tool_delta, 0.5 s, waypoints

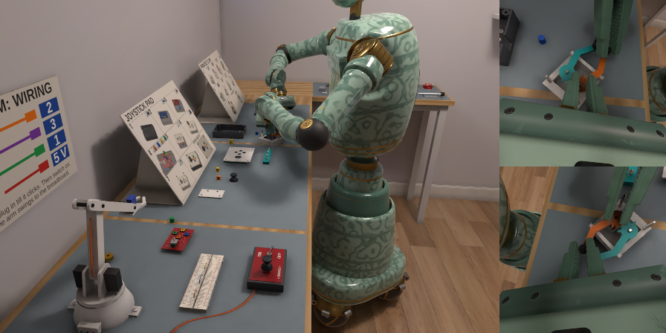R 137 518 1490, 15 79 -59, -96 -2 -27, 13. L 92 520 1433, 16 70 70, 97 1 -23, 12. Base. Camera 1372, 0 43 90, 100 1 0

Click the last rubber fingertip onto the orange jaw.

R505502493501499501515 L504499496500498499500 B500500500
